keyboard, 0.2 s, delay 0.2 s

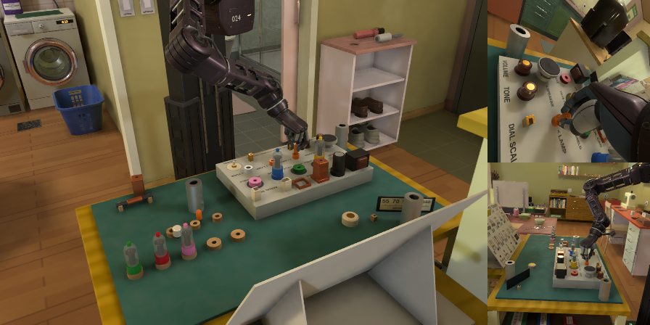R 134 547 1070, 0 100 0, 92 0 -40, 7, tips 12 30 104, 20 49 104, 5 50 105, -8 36 47, -18 35 42. Base. Camera 640, -2 49 87, 100 4 0

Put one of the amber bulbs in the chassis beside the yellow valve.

> w1 e11 x7
